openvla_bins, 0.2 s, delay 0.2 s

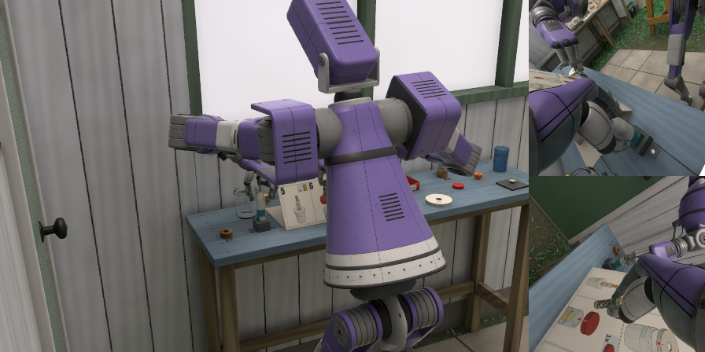R 194 17 1937, -12 70 70, -93 16 -32, 2, tips 15 34 124, 16 58 126, 7 45 62, -10 43 56. L -13 66 1922, 2 94 35, -100 -1 9, 37, tips 15 -21 125, 23 -72 125, 6 -73 125, -10 -41 63. Base. Camera 863, -3 -93 -36

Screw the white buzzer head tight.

128 128 128 128 128 128 0 128 128 128 128 128 128 128 128 128 128 128 128 128 128 128 126 73 107 98 128 128 128 128 128 128 128 128 128 128 128 128 128 128 128
